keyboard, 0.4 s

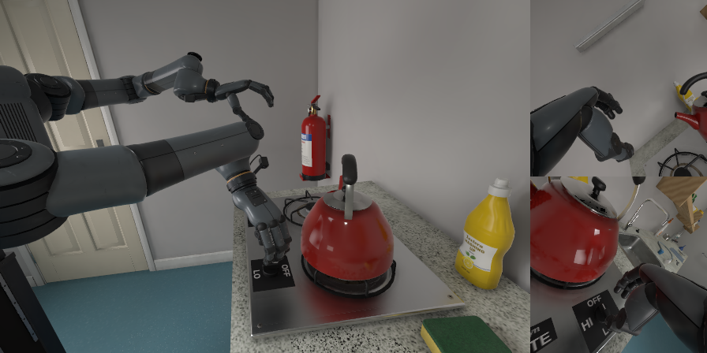R -13 332 445, 0 100 0, 59 0 -80, 43, tips 17 17 123, 26 76 125, 6 76 125, -15 77 121. L -20 78 729, 64 77 -3, -77 64 4, 58, tips 17 -9 123, 27 -83 124, 6 -84 125, -16 -84 121. Camera 406, -3 36 93, 100 7 0

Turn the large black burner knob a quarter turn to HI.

R> a1 f12 w1 j1 x10 thumb 0 6 0 index -1 -5 0 middle 0 -6 0 ring 0 -5 0 L> a1 w1
